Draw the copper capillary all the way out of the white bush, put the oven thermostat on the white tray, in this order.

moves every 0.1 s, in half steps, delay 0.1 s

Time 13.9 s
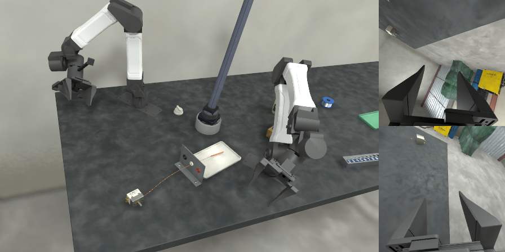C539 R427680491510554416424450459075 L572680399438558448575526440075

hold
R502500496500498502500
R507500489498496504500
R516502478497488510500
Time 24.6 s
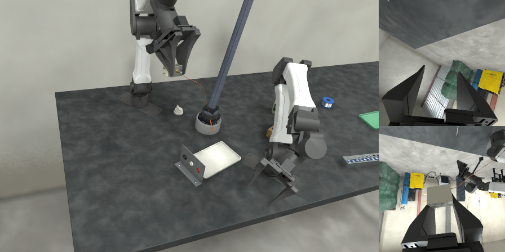C539 R511612446543558431579513560039 L572680399438558448575526440075

R613488541506500485500
R613492539507500487500
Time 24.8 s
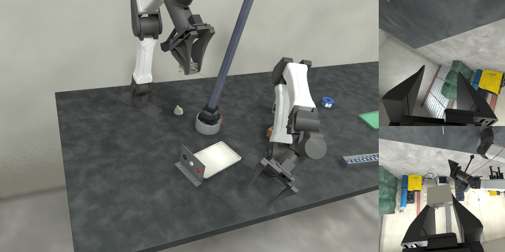C539 R522611450546558433579507560039 L572680399438558448575526440075

R613502537509500489500
R613524535513500494500
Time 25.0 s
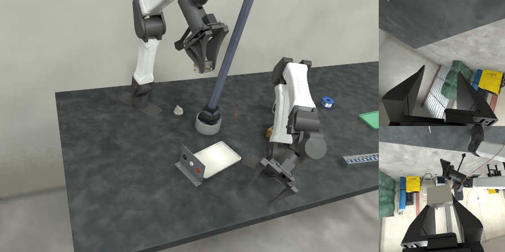C539 R533611454548558434580502561039 L572680399438558448575526440075

R604548532518500500500
R588576526519500506500
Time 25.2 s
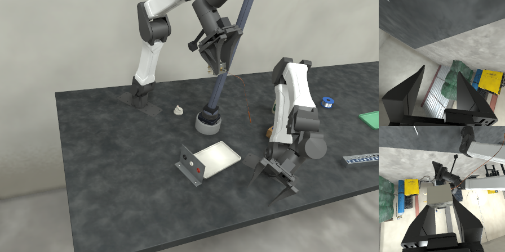C539 R544614458549561438579498561039 L572680399438558448575526440075

R567594521517500510500
R543608509515500512500
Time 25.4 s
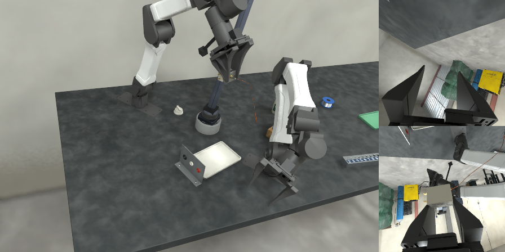C539 R552623460547566442579496561039 L572680399438558448575526440075

R524610499513500511500
R508610497509500509500
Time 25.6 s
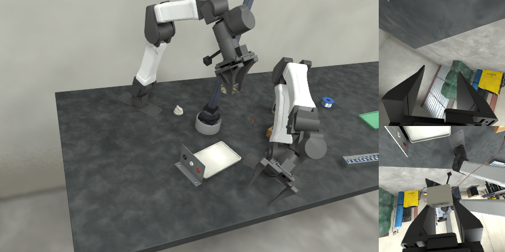C539 R556635460544572446580496560039 L572680399438558448575526440075

R498606496507500507500
R494604497504500504500
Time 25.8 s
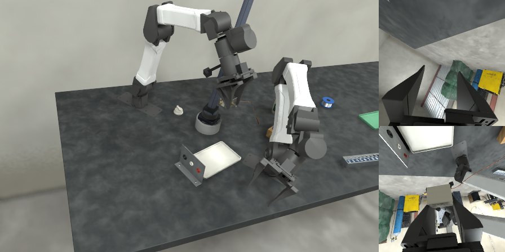C539 R556647460541576450580497560039 L572680399438558448575526440075

R493606495502500502500
R489608493502500502500
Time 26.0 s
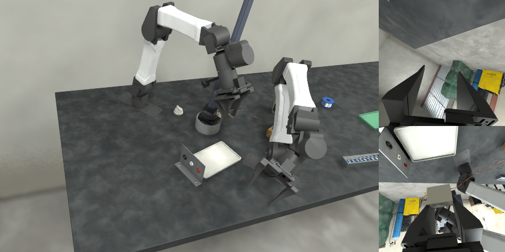C539 R556658460539578451580498560039 L572680399438558448575526440075

R487610489
R487612489500500500500
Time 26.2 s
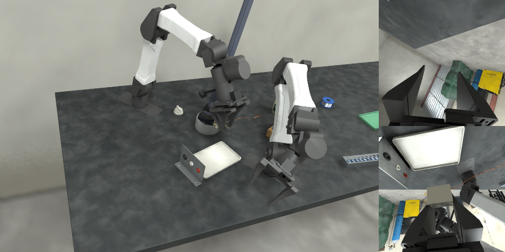C539 R555670459538579452580498560039 L572680399438558448575526440075

R489610493
R493602493
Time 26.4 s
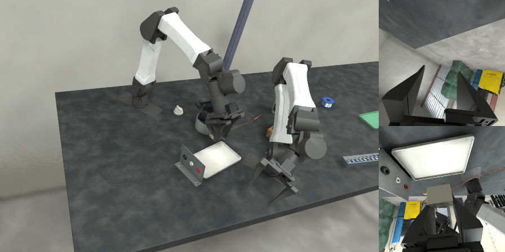C539 R554681458538579452580498560039 L572680399438558448575526440075

R493590493
R493570493
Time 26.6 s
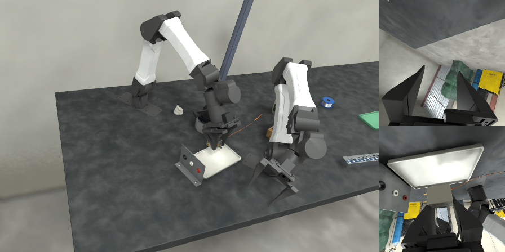C539 R553690458538579452580498560039 L572680399438558448575526440075

R492550497
R496528496
